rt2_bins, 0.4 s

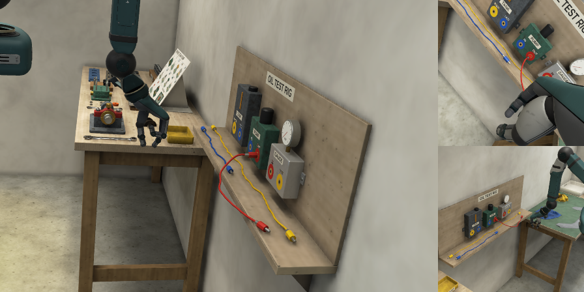R 455 -75 130, -10 -3 -99, 98 -15 -9, 7, tips 16 31 124, 16 62 125, 7 43 74. Base. Camera -60 -1260 584, 50 80 -32, 86 -49 13

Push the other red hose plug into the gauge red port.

0 170 59 112 73 123 171 236 128 128 128 128 128 128 128 128 128 128 128 128
